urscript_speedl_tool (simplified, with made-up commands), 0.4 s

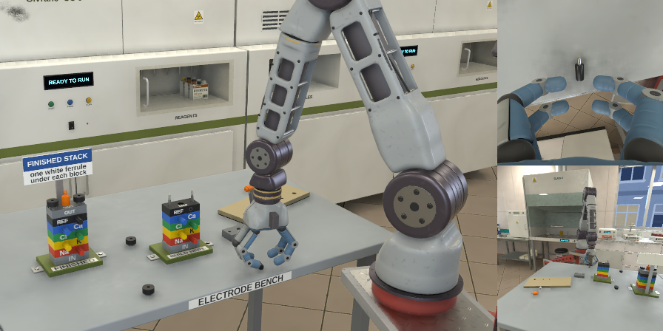R 55 675 1332, -1 100 1, 94 0 35, 32, tips 18 -24 130, 18 24 130, -18 23 131, -18 -24 131. Base. Camera 699, 1 32 95, 100 -3 0

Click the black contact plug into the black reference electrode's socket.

speedl(in_tool([0.003, -0.001, 0.000, 0.00, 0.00, 0.00]), a=5)
rq_move(191)
set_thumb([0.000, 0.000, 0.000])
set_index([0.000, 0.000, 0.000])
set_middle([0.000, 0.000, 0.000])
set_ring([0.000, 0.000, 0.000])
set_base([0.000, 0.000, 0.000])
